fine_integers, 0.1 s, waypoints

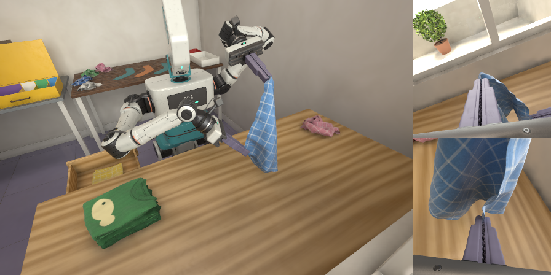R 560 45 970, 37 64 -67, 91 -39 13, 2. L 531 134 1217, 91 -2 -41, -11 -97 -20, 2. Base. Camera 1015 -308 1450, -74 33 -59, 45 89 -6
56005,4503,97046,-21265,-14920,-10475,182,53136,13426,121685,-25261,3075,-16459,171,0,0,0

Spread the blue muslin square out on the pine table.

53780,-786,98065,-22183,-16514,-10003,0,51384,13198,120173,-24995,6376,-15232,0,1,-2,-1
